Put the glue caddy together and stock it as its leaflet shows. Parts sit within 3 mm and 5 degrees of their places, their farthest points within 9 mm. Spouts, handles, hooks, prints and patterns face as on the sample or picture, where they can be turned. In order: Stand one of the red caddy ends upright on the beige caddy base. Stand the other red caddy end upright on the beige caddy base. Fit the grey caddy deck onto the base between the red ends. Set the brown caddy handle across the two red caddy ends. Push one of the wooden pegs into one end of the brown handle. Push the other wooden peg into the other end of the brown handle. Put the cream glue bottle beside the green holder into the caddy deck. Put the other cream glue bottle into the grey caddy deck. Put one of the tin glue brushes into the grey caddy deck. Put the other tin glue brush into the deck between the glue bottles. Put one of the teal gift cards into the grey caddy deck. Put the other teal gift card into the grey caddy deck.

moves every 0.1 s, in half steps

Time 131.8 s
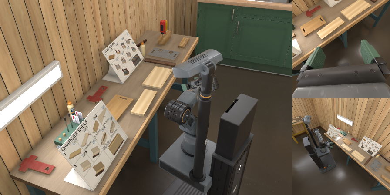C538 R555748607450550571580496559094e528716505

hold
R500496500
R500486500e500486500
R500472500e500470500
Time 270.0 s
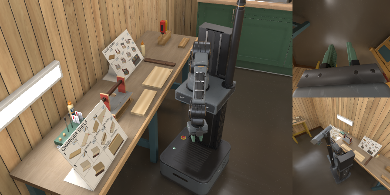C538 R553780518501600498599499513030e567686594

B576498468
B575498467
B573498468
B571498470
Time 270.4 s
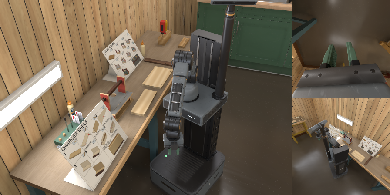C538 R520780497501600498600499503030e541686571

B569498470
B566498472
B563499473
B560499475
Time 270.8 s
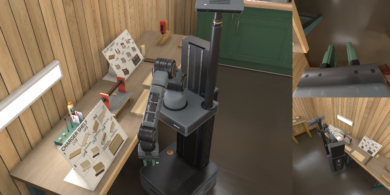C538 R490780481501600498600499495030e516686553

B556499475
B551499476
B546499480
B542499482
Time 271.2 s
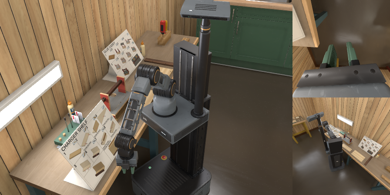C538 R466780471501600497599499489030e496686540

R502500499 B537499484
B532499487
B526500490
R503498501 B521500492
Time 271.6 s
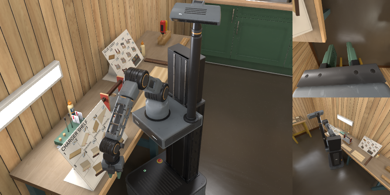C538 R452780466501600497599499485030e482686533

B515500493
B509500494
hold
hold
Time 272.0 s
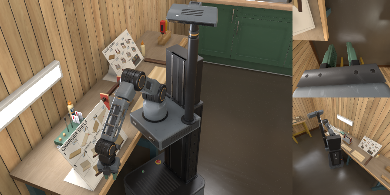C538 R447780464501600497599499484030e478686531

B500500500
E492501
E472502
E443503
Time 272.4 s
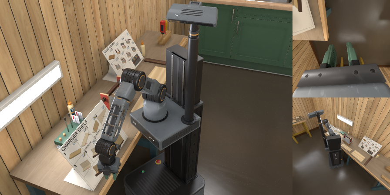C538 R447780464501600497599499484030e478686531

E410504
E381504
E358505
E344506
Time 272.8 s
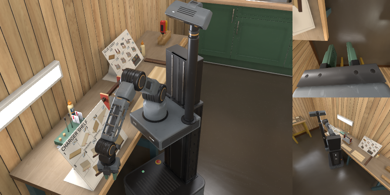C538 R447780464501600497599499484030e478686531

E339507
E345506
E360506
E383505
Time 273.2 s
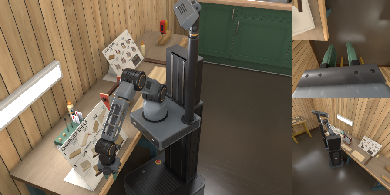C538 R447780464501600497599499484030e478686531

E414504
E448502
hold
hold
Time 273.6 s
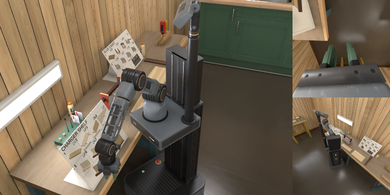C538 R447780464501600497599499484030e478686531

hold
hold
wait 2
R482494500500504500500
R459488499498510502500
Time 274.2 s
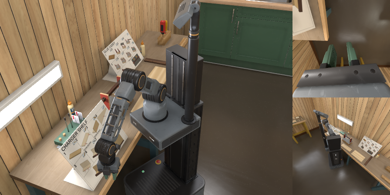C538 R446780464501600497599499483030e478686531

R432482499497516503500
R416478499497520503500
R403474498497524505500
R399472499497524505500
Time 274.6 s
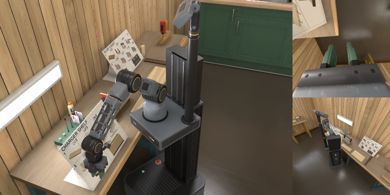C538 R429775464498600495595501470030e471689531

R398472501495524505500
R397472505495526505500
R397472507495528505500
R397474509493526506500
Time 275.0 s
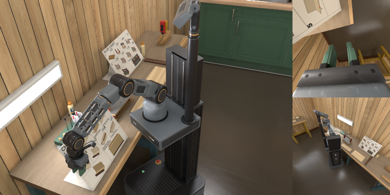C538 R408769465493600493588502452030e462695532

R396474513493526504500
R398476521493528504500
R400480529493530504500
R404484538492532502500
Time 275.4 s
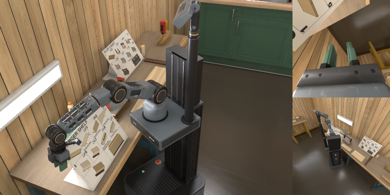C538 R386764469489599489576501435030e452704533

R412490553492534500500
R419494566493534497500
R432500577495532495500
R442506585496532493500
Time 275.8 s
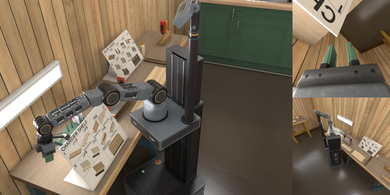C538 R369762482489599487558496419030e443711539

R454512593498532492500
R463514597500532492500
R469520599502532491500
R475526598502530491500
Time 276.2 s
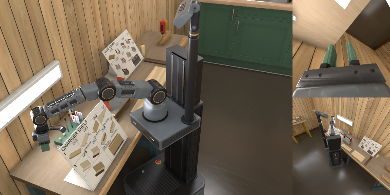C538 R360766502492599489537493407030e439709548

R480532599504530491500
R486536600505530493500
R487540597505530495500
R491542596505530495500
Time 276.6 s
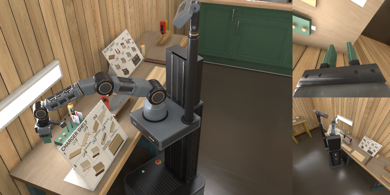C538 R356773523495600493516494401030e437706556

R493546596505530495500
R495550594505530495500
R498554591505530495500
R500558588505530497500
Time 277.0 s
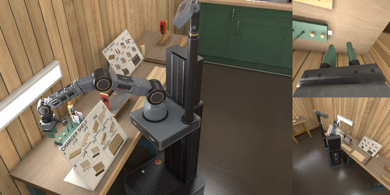C538 R355784543498600496493496400030e434706564

R501564584503532497500
R502568573503534497500
R502566553504530499500
R501560533502526500500
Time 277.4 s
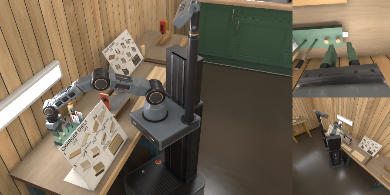C538 R355798558499600499470499404030e431710570

R500546516502520502500
R500534508502514502500
R500518502
R502506500500502500500
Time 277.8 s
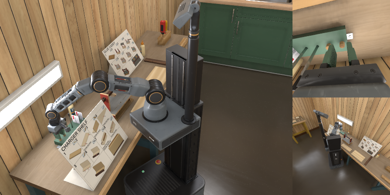C538 R355805561499600500460500408030e429714571

R500500498
hold
R500502498
R505516497
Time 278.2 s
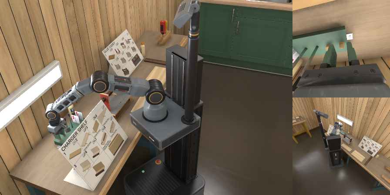C538 R355806561499600500460500408030e429714571

R509532496498498502500
R507538496
R502532498500500500500
R500518500
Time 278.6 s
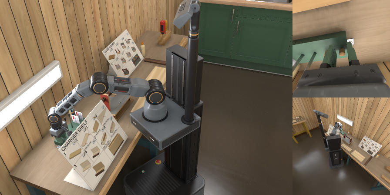C538 R356812560498600500461499408030e428717570

R500506500
hold
R500500500500500500471
hold
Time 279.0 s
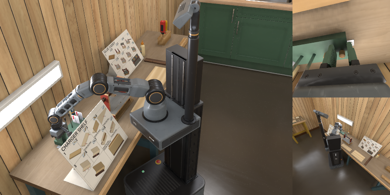C538 R356813560498600500461499408030e428718570

hold
hold
hold
hold
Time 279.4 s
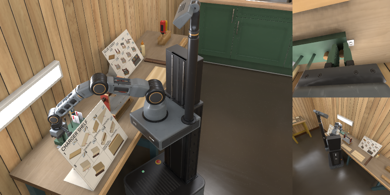C538 R356813560498600500461499408015e428718570

hold
hold
R500484500
R500468500
R500458500
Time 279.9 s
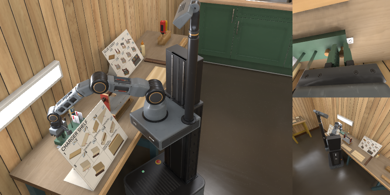C538 R356809560498600500461499408015e429715571

R500458500
R500456500500496500500
R502452502498492500500
R510438508498486500500
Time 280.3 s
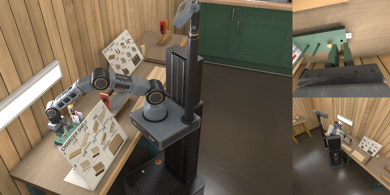C538 R357799560498600499464498407015e431709571

R519426518496478499500
R535420535496470499500
R547424551495468497500
R557432561497470497500
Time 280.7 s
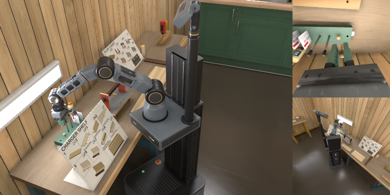C538 R363785567499600496482496402015e439696575

R561440568497470497500
R563448576499472496500
R561456580499474496500
R560462583500474498500
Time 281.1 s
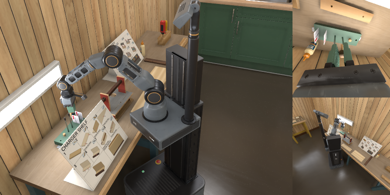C538 R377772584502600495504495400015e450683582

R560464583500474498500
R560466585500476498500
R561468587500476498500
R561470587500476500500
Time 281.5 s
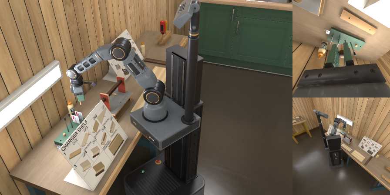C538 R390765602503600495522495403015e460676589

R563472586500476500500
R563474586500476500500
R561474587502476500500
R561474587502476500500
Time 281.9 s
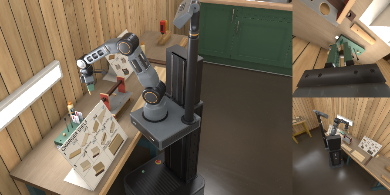C538 R403759621504600496539495408015e470671593

R563476586502478500500
R565478586502478500500
R565478586502476502500
R566480583502476502500
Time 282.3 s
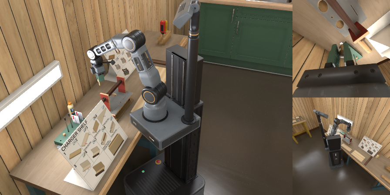C538 R417755639503600498554496416015e478669596

R566482583502476502500
R567486585502474502500
R569488585502474502500
R569492585502474502500
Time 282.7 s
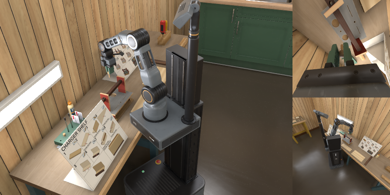C538 R431752657502600500569498428015e483668600

R568496583502472502500
R568510581502468502500
R563522576502466502500
R548538557500468502500
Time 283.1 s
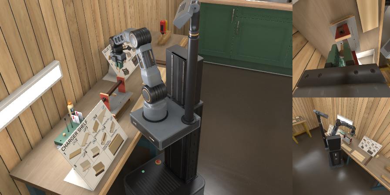C538 R444753671501600501582499443015e486669606

R529550536500472502500
R514548517500480502500
R505538505500488502500
R500520500500494502500
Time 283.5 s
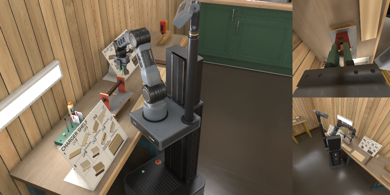C538 R448763676500600501590501457015e485672611

hold
hold
hold
R494508493500500498500
R489518488501498496500
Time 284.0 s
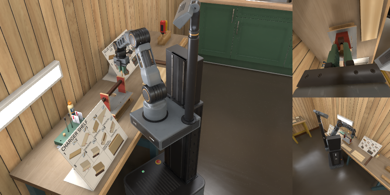C538 R447765676500600501590500457015e485672612

R491522490
R497520495
R500516498
R500514500
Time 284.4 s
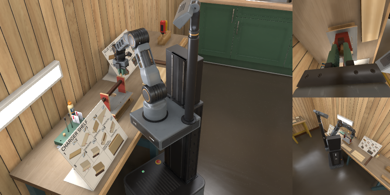C538 R446768675501600502591500458015e483673613

R500514500
R500516500
R500516500
hold
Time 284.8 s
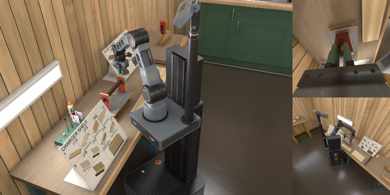C538 R446770675501600502591500458015e483673613

hold
R500518500
R500526500
R500530498
R500528498
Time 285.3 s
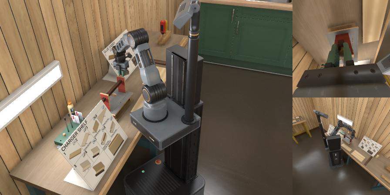C538 R446772675501600501591500458015e482674614

R500528498
R500530500
R500530500
R500528500
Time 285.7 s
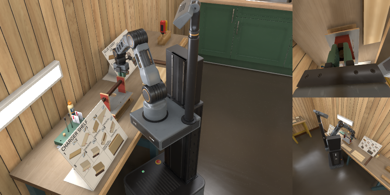C538 R446776675501600501591500458015e481675616

hold
hold
R500512498
R500506500500500500500
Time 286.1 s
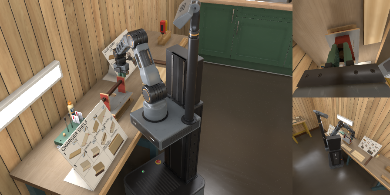C538 R446776675501600501591500458015e481675616

R500500500
R500496500
hold
R500496500
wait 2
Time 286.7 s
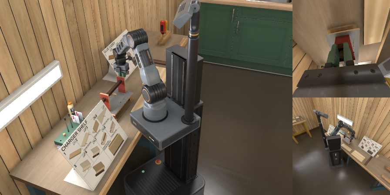C538 R446776675501600502591500458015e481675616

R500500500
R500502500500500500510
hold
R500502498
hold
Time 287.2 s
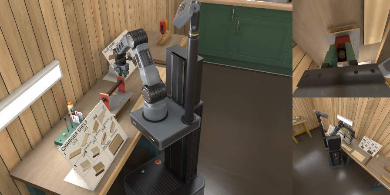C538 R446777675501600502591500458025e481675616

R500498500
R500488500
R500476500
R500464500
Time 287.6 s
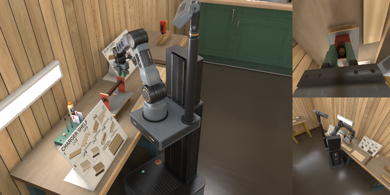C538 R446773675501600502591500458025e482674615

R500462500
R500468500
R500476500
hold
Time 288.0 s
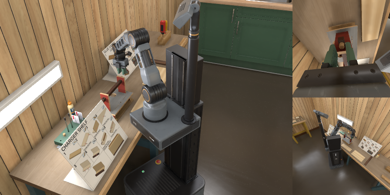C538 R446767675501600502591500458025e483672612

R500496500
hold
hold
R489492486500506500506
R475482471500514500500
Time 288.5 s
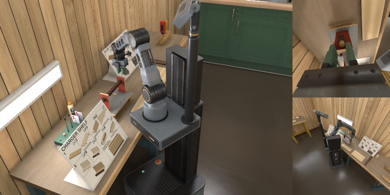C538 R445766673501600502589500455025e483672611

R458476450500524500500
R448476436500530500500
R442480425500534498500
R439484420500536498500
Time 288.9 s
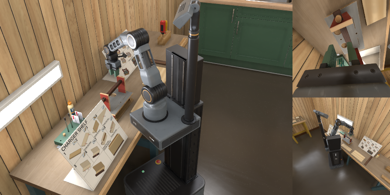C538 R433761659501600501577500437031e483669604

R436490418500538500500
R438496418500538500500
R438500418500538500500
R438504416500538500500
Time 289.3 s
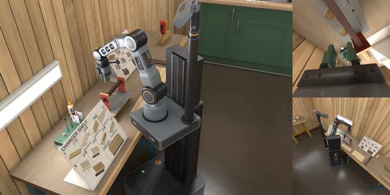C538 R420760641502600502557500418031e480668598

R438508416500538502500
R440510415500538502500
R440514417500538502500
R440516417500536502500
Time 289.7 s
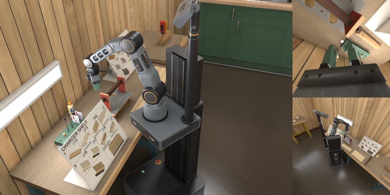C538 R407762623501600502533502406031e475669593

R440520417500536502500
R440522417501538504500
R440526417501538504500
R442528417501538504500
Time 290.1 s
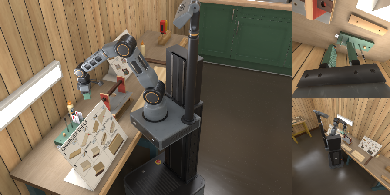C538 R396766608499600503510503401031e467672589

R444530418503538503500
R444532418503538505500
R445532420501536506500
R447534422501536506500
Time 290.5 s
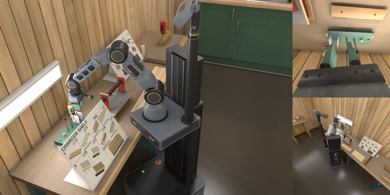C538 R384774588497600505479504402031e458677583

R448536424501538506500
R448540426504538507500
R451542431504536509500
R453544437502536510500
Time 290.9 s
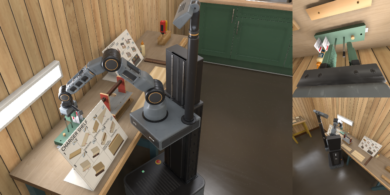C538 R373782572493599508454504411031e448685576

R451548446502536510500
R451552456502536510500
R454558470503536512500
R459560483503534512500
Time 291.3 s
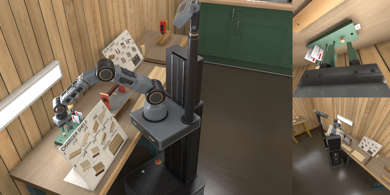C538 R363794564489599512432501427031e440696570

R469560497504530509500
R477556507504526507500
R488544511501518506500
R494532512501512506500
